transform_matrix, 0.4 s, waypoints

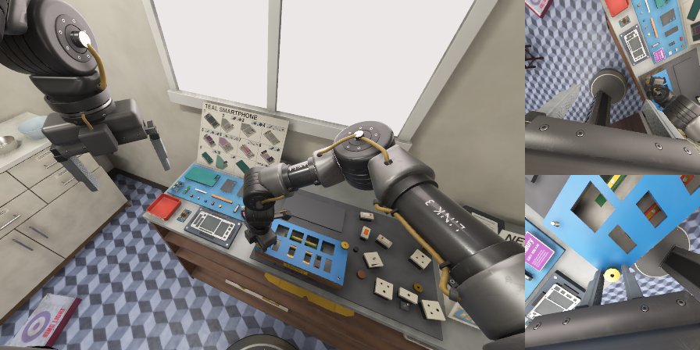R 443 31 874, 0 0 -100, -79 -61 0, 31. L 380 259 1267, 0 0 -100, 48 -88 0, 110. Base. Camera 130 5 1538, 69 4 -72, 6 -100 0
right matrix: 0.609 -0.793 0.003 0.443 -0.793 -0.609 -0.002 0.031 0.003 -0.001 -1.000 0.874; gripper: 0.031
left matrix: 0.879 0.478 -0.003 0.380 0.478 -0.879 -0.001 0.259 -0.003 0.000 -1.000 1.267; gripper: 0.110
base: 0.000 0.000 0.000

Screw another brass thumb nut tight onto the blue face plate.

right matrix: 0.995 0.104 0.002 0.443 0.104 -0.995 0.000 0.030 0.002 0.000 -1.000 0.874
left matrix: 0.878 0.478 -0.002 0.380 0.478 -0.878 -0.001 0.259 -0.003 0.000 -1.000 1.267
